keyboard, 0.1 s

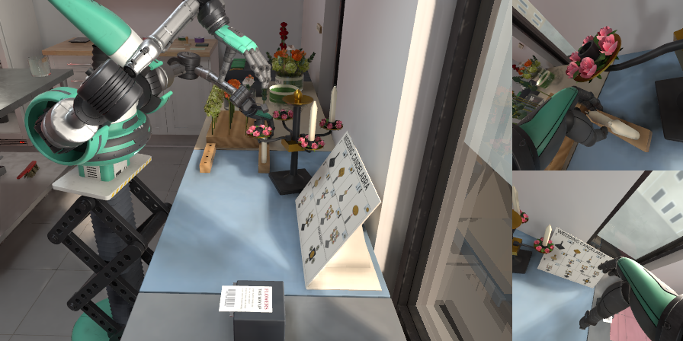R -31 273 1019, -1 100 0, 97 1 -23, 96, tips 15 -12 123, 21 106 124, 4 106 125, -13 107 122, -28 104 102. L 35 625 1476, 4 100 3, -68 5 -73, 33, tips 15 -23 124, 24 -71 126, 6 -70 126, -10 -40 66, -22 -39 59. Base. Camera 743, 0 46 89, 100 -1 0

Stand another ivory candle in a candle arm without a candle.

L> f1
